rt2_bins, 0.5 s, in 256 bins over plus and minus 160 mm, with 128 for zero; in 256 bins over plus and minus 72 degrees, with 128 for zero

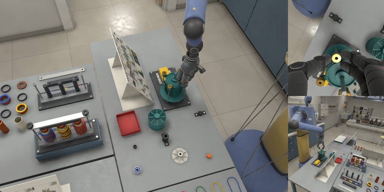R 581 -300 198, 1 1 -100, 89 46 1, 21, tips 0 -23 176, 15 21 178, -15 21 178. Base. Camera 1033 484 1357, -15 -54 -83, -96 27 0

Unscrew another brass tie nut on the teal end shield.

0 128 129 126 128 128 74 219 128 128 128 128 128 128 128 128 128 128 128 128
